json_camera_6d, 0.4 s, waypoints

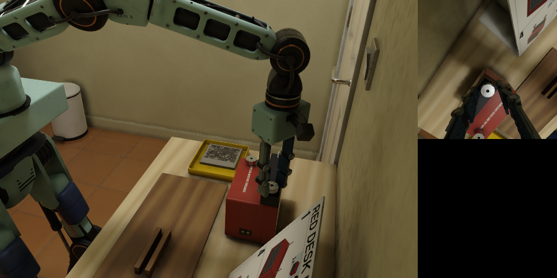R 134 89 772, 0 85 53, -82 30 -49, 40. Base. Camera 660, 0 -85 -53
{"arm": {"position": [0.134, 0.089, 0.772], "rotation": [0.578, 0.431, -0.693, -0.816, 0.302, -0.492], "gripper": 0.040}, "base": [0.000, 0.000, 0.000]}

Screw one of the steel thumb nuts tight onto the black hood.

{"arm": {"position": [0.134, 0.089, 0.773], "rotation": [0.578, 0.431, -0.693, -0.816, 0.302, -0.493], "gripper": 0.015}, "base": [0.000, 0.000, 0.000]}
